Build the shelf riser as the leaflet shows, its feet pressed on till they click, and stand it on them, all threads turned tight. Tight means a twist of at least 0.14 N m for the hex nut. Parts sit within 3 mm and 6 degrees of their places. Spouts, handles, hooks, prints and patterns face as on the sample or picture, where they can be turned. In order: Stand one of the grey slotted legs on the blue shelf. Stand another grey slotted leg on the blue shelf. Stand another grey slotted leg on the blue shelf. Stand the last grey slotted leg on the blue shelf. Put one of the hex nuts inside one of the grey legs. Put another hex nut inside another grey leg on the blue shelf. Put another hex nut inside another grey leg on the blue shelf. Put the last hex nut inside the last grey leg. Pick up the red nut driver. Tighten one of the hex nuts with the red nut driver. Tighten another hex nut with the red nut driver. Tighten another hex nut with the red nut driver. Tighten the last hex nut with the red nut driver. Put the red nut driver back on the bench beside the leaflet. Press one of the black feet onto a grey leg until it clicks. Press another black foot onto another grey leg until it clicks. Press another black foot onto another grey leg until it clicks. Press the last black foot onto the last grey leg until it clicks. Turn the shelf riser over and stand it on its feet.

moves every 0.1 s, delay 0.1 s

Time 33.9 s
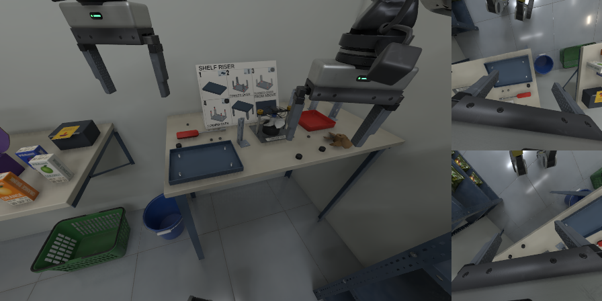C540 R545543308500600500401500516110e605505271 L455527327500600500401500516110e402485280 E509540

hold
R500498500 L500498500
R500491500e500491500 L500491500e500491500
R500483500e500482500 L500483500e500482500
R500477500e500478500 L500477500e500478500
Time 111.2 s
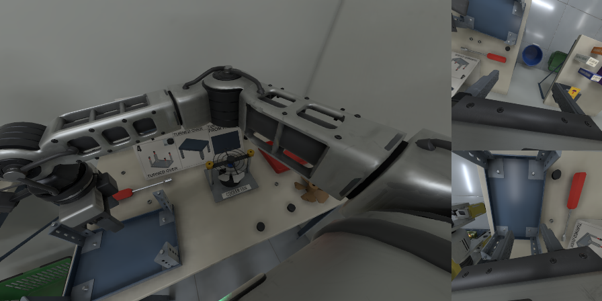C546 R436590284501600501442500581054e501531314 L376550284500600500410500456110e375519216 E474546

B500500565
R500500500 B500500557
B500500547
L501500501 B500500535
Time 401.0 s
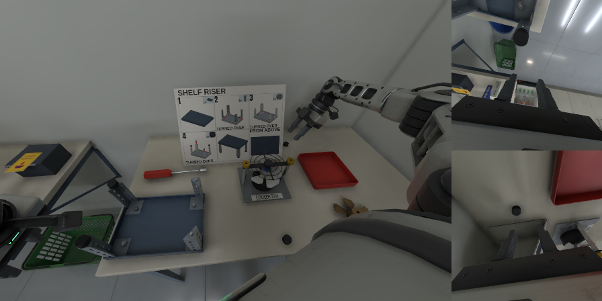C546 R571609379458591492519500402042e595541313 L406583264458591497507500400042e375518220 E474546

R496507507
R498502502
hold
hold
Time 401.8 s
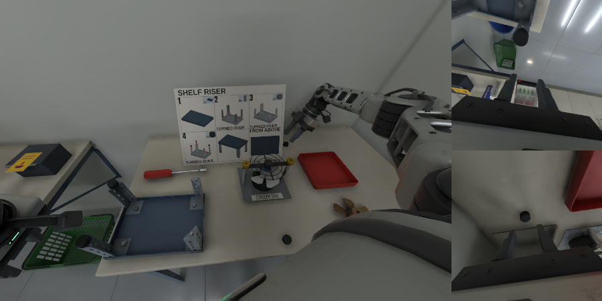C546 R571616380459591492519500402042e591544316 L406583264458591497507500400042e375518220 E474546

R500518500
R500516500
R500511500
R500507500
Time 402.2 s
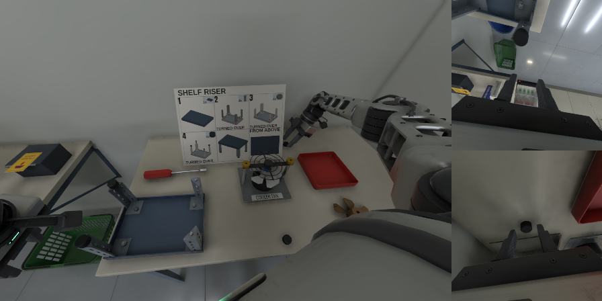C546 R571621380458591492519500402042e588547317 L406583264458591497507500400042e375518220 E474546

R501504501
hold
R500500500
hold
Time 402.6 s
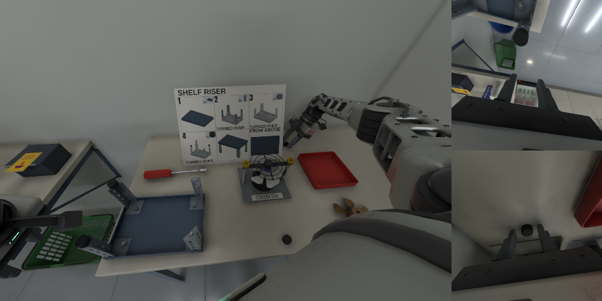C546 R571622381459591492519500402042e587548317 L406583264458591497507500400042e375518220 E474546

R500500500500501500460
R500500500500501500460
R500500500500500500463
hold
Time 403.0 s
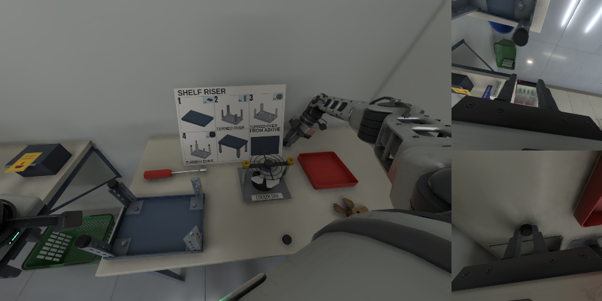C546 R571622381458591492519500402022e587548317 L406583264458591497507500400042e375518220 E474546

R500500500
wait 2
R500496499
R500490498
R500480495
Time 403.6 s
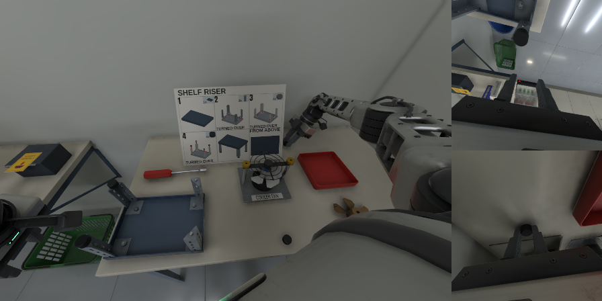C546 R571620380459591492519500402022e589547316 L406583264458591497507500400042e375518220 E474546

R499471491
R496463484
R493460479
R489460475500498500500
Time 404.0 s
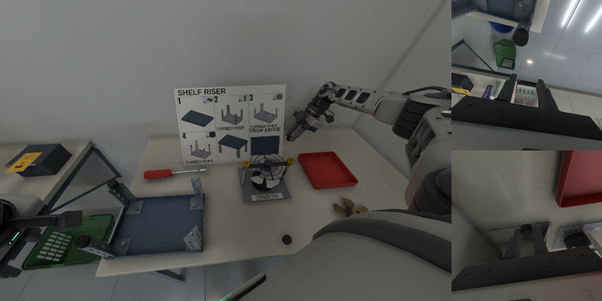C546 R569605374459591493518501402022e601538308 L406583264458591497507500400042e375518220 E474546

R484463473499497500500
R480466471499496500500
R476469470500494501500
R473472469499494500500
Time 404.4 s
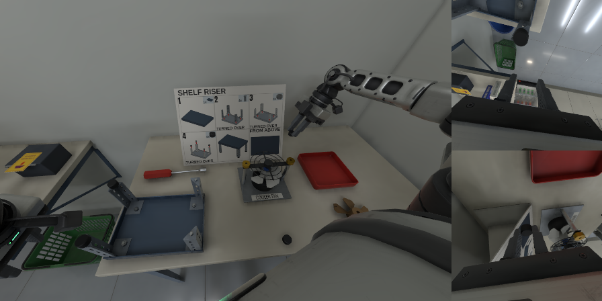C546 R561590361460591491524501403022e609532299 L406583264458591497507500400042e375518220 E474546

R471475469499494500500
R469478469500494500500
R467481469500494501500
R465483469499494501500
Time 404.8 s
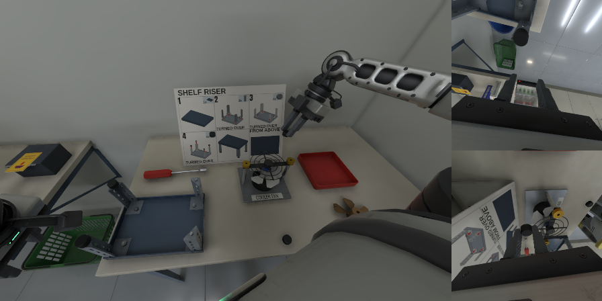C546 R545579346461591487534501406022e611530296 L406583264458591497507500400042e375518220 E474546

R465485469499494500500
R464487470499494500500
R462489470500494500500
R461491471500495501500
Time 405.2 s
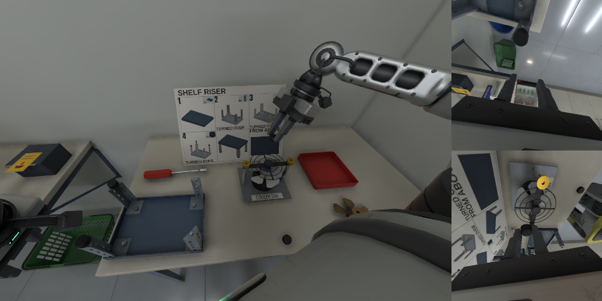C546 R529573332463591483542500409022e609531300 L406583264458591497507500400042e375518220 E474546

R461493471499495501500e486499519
R460495472499494500500e483498523
R459496473500494500500
R459498474500494501500
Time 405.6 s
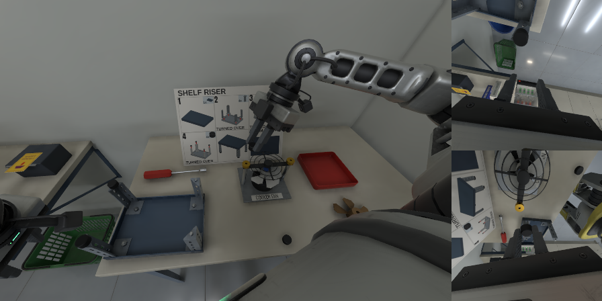C546 R511571320464591480550500413022e601531309 L406583264458591497507500400042e376518220 E474546

R458500475500495501500
R457503477499496501500
R457506481499496501500
R458510486
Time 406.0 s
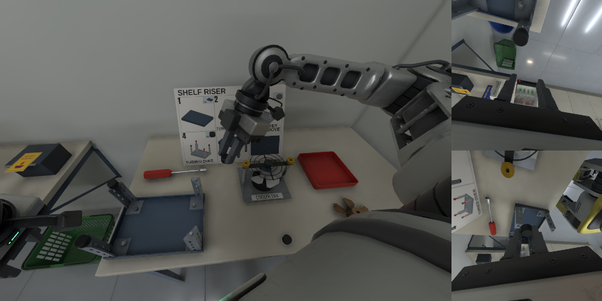C546 R494572311465591477555500416022e585532321 L406583264458591497507500400042e376518220 E474546

R460514491500499500500
R467516498
R475516504
R485512506
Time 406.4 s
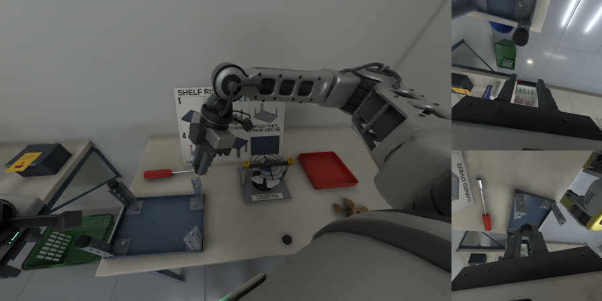C546 R478580310465591476556499417022e570536327 L406583264458591497507500400042e376518220 E474546

R493508505
hold
hold
R500500500
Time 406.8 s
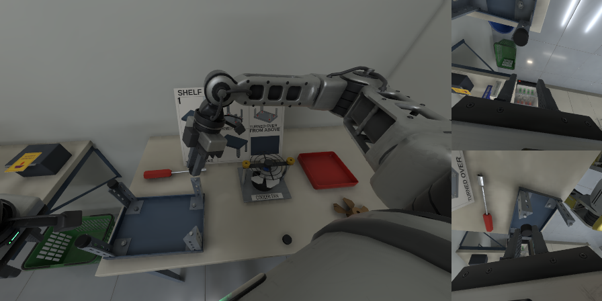C546 R477581311465591476556500417022e568537328 L406583264458591497507500400042e375518220 E474546

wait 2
R500502500
R500506500
R500510500
R500514500
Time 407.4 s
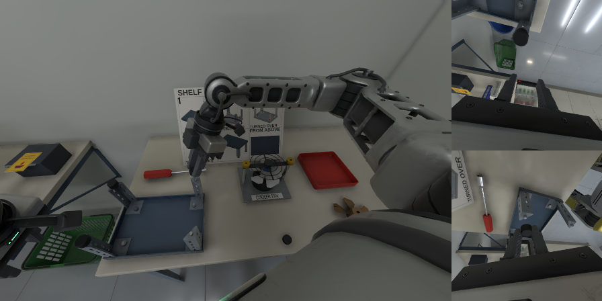C546 R477584311465591476556500417022e568538328 L406583264458591497507500400042e375518220 E474546

R500514500
R500513500
R500510500e501500500
R500507500
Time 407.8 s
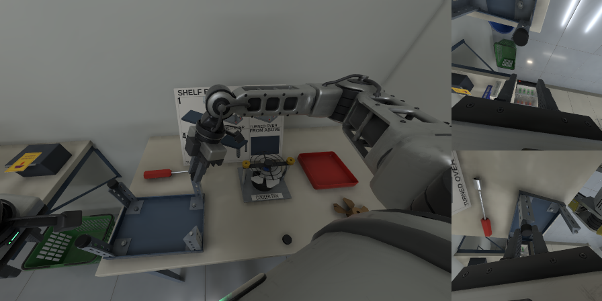C546 R477590311465591476556500417022e568540327 L406583264458591497507500400042e375518220 E474546

R500504500
hold
R500504500500500500500
hold
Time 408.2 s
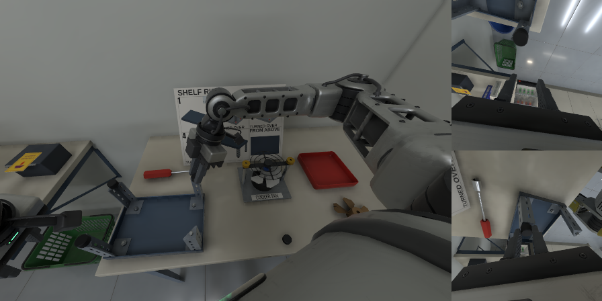C546 R477591311465591476556500417022e569540327 L406583264458591497507500400042e376518220 E474546

hold
hold
R500501500
R500503500
R500504500
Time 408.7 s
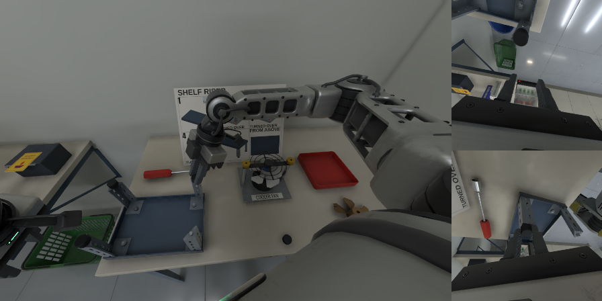C546 R477591311465591476556500417022e569540327 L406583264458591497507500400042e375518220 E474546

R500506501
R500508501
R500510501
R500511501
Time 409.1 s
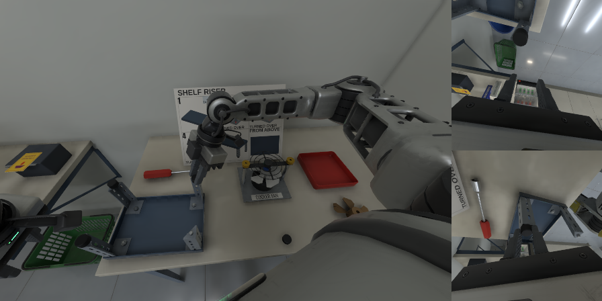C546 R477592311464590476556500417022e569541327 L406583264458591497507500400042e375518221 E474546

R500512501
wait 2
R500508501
R500505501
R500502501
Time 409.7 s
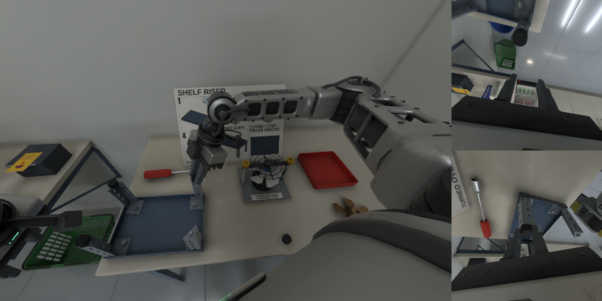C546 R477591311464590476556500417022e569541327 L406583264458591497507500400042e375518220 E474546

R500500501
R500498501
hold
hold
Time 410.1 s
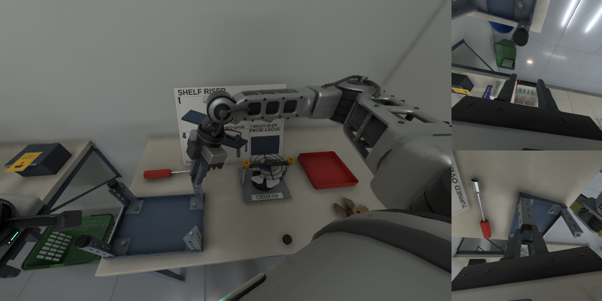C546 R477591311465591476556500417022e569540327 L406583264458591497507500400042e376518220 E474546

L496500498
R500499501500500500519 L490500495
L483500492
R500500500 L477500489
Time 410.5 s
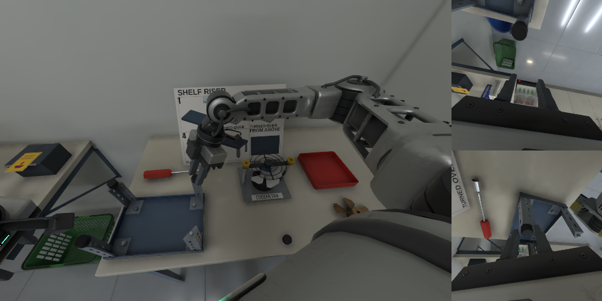C546 R477591311465591477556500417041e569540327 L401583261458591497507500400042e375519214 E474546

L475501488
R500500499 L476501488
R500496499 L481500491
R501489499 L488500494
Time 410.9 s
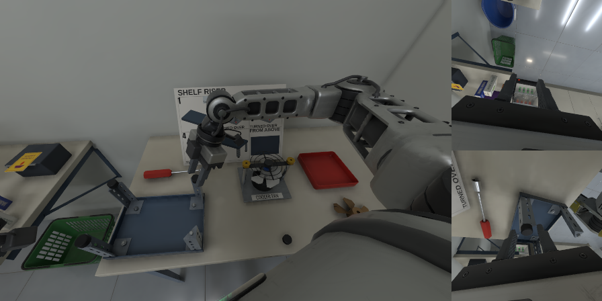C546 R477590311465591476556500417041e569540327 L392583257458591497507500400042e374523200 E474546

R504480498 L494500497
R508473497
R516471492501498499500
R523474488501494498500
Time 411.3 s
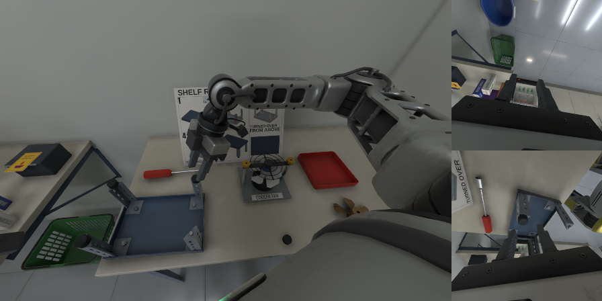C546 R483578308466591477558500418041e572535327 L390583256458591497507500400042e375524198 E474546

R526481487501490498500
R526489487502486497500
R524495488502484496500
R521498490501483496500
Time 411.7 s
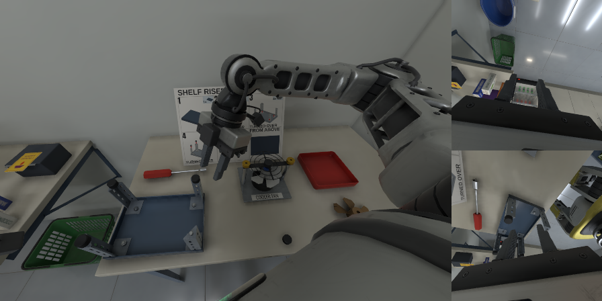C546 R492574303475593473572500430041e578532325 L390583256458591497507500400042e374524198 E474546

R520499490501482496500
R520500490501482496500
R520501490500482496500
R520501491499482496500
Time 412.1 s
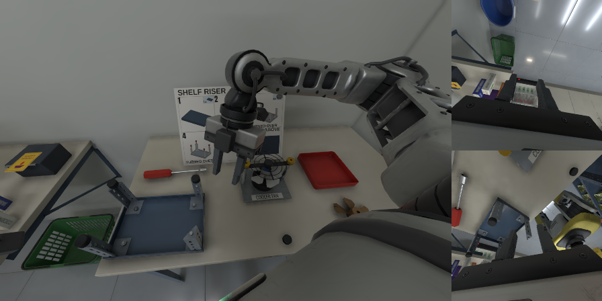C546 R502573299488594469588496452041e579532324 L390583256458591497507500400042e374524198 E474546

R520502491499482496500
R520503490499482497500
R520504490498482497500
R520504491497482497500
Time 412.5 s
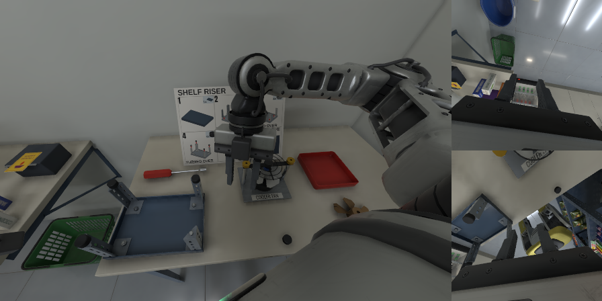C546 R511575295502594466597490479041e580532323 L390583256458591497507500400042e374524198 E474546

R520505491497482497500
R520506491497483497500e503501498
R519507491496483497500e503501499
R519508491495482497500
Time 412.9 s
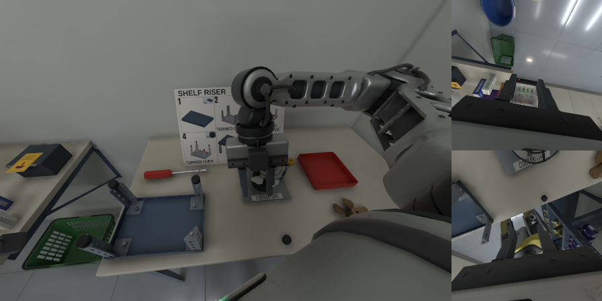C546 R520578290517591463598485510041e582533323 L390583256458591497507500400042e374523198 E474546

R518508492495483497500
R518508492495483498500
R518510492494483498500
R517511492493483498500
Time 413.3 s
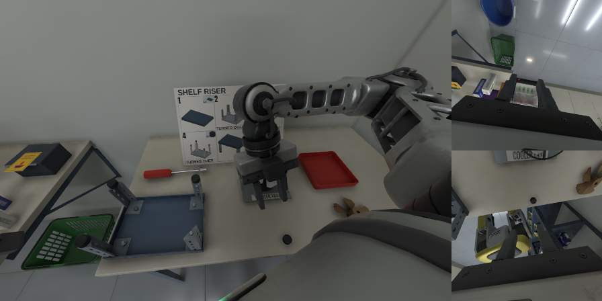C546 R527581287529588462593484534041e582536322 L390583256458591497507500400042e374524198 E474546

R516511492492484498500
R516512493492484498500
R515513494492484498500e496505500
R514514494492484498500e495500502
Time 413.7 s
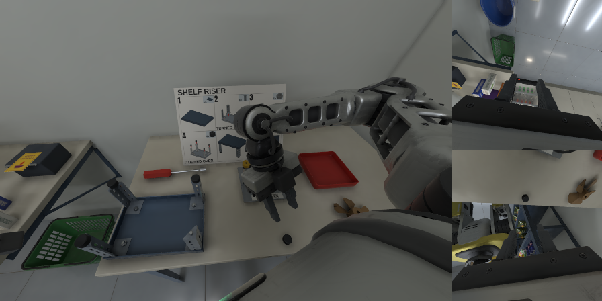C546 R535587284541582460581487558041e582540322 L390583256458591497507500400042e374524198 E474546

R513514495491484498500e494499503
R512516495491485498500e492502503
R511520495491486498500e493506503
R511524495491488498500
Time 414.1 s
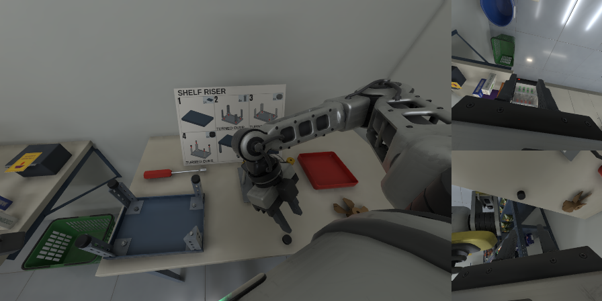C546 R540595281553574460565495576041e579541323 L390583256458591497507500400042e374524198 E474546

R510530495493491499500
R509535496496494500500
R506529498498497500500
R502520499500499500500
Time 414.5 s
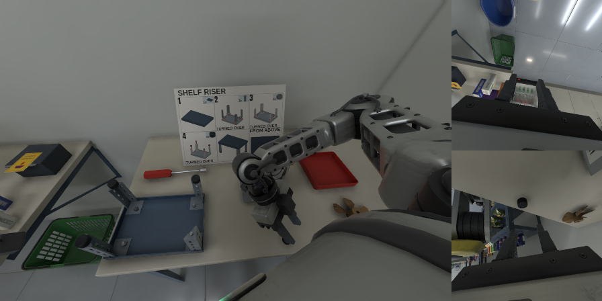C546 R544609280559570460556500583041e578548322 L390583256458591497507500400042e374524198 E474546

R500510500
R500503500
hold
hold
R500503500
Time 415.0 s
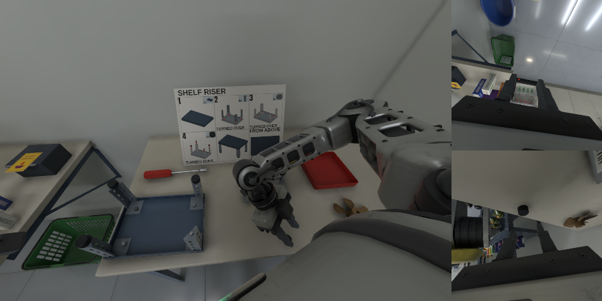C546 R544611279559571460556500583041e577550322 L390583256458591497507500400042e374524198 E474546

R500508500
R500513500
R500517500
R500518500
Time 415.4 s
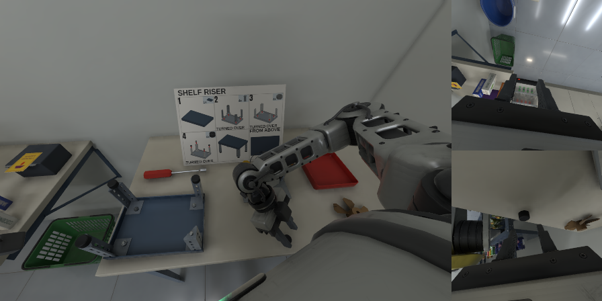C546 R544617279559571460556500583041e577552321 L390583256458591497507500400042e374524198 E474546

R500516500
R501511500
R500507500
R499504500
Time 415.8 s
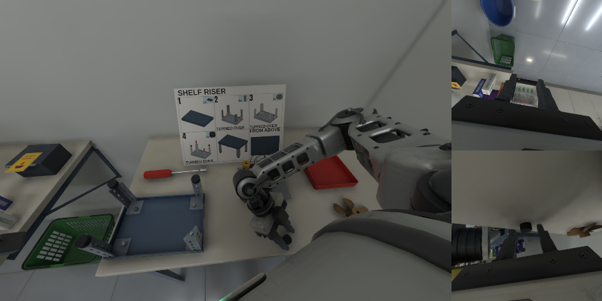C546 R544622279559571460556500583041e576554321 L390583256458591497507500400042e374524198 E474546

hold
hold
R500500500500500500460
R500500500500500500460
R500500500500500500460
